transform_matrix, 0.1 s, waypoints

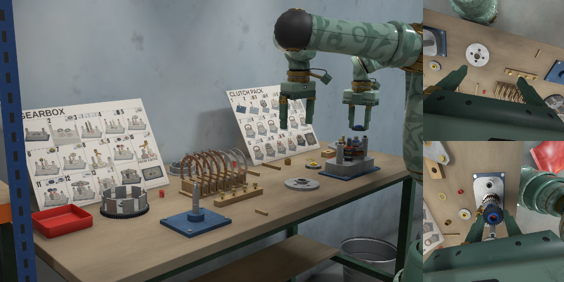R 374 -68 166, 0 1 -100, -99 -17 0, 42. L 379 275 218, 1 0 -100, 0 100 0, 110. Base. Camera -457 1378 466, 72 -66 -22, -67 -74 0
right matrix: 0.168 -0.986 -0.003 0.374 -0.986 -0.168 0.012 -0.068 -0.012 0.001 -1.000 0.166; gripper: 0.042
left matrix: -1.000 0.001 0.007 0.379 0.001 1.000 0.001 0.275 -0.007 0.001 -1.000 0.218; gripper: 0.110
base: 0.000 0.000 0.000

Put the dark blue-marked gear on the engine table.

right matrix: 0.089 -0.996 -0.010 0.363 -0.996 -0.089 0.005 -0.153 -0.006 0.010 -1.000 0.166; gripper: 0.032
left matrix: -1.000 -0.001 0.000 0.379 -0.001 1.000 0.000 0.274 0.000 0.000 -1.000 0.218
